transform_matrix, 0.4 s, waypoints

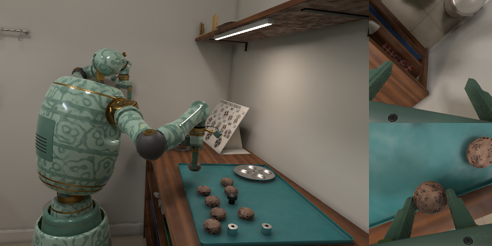R 282 -480 82, 0 -1 -100, -75 -66 1, 46. L 444 262 240, 0 0 -100, 0 100 0, 110. Base. Camera -511 -1144 450, 72 67 -19, 69 -72 6
right matrix: 0.658 -0.753 -0.005 0.282 -0.753 -0.658 -0.009 -0.480 0.004 0.010 -1.000 0.082; gripper: 0.046
left matrix: -1.000 -0.001 -0.001 0.444 -0.001 1.000 0.000 0.262 0.001 0.000 -1.000 0.240; gripper: 0.110
base: 0.000 0.000 0.000

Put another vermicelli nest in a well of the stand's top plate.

right matrix: 0.722 -0.692 -0.005 0.391 -0.692 -0.722 -0.008 -0.376 0.002 0.009 -1.000 0.099; gripper: 0.043
left matrix: -1.000 -0.001 0.000 0.445 -0.001 1.000 0.000 0.262 0.000 0.000 -1.000 0.241
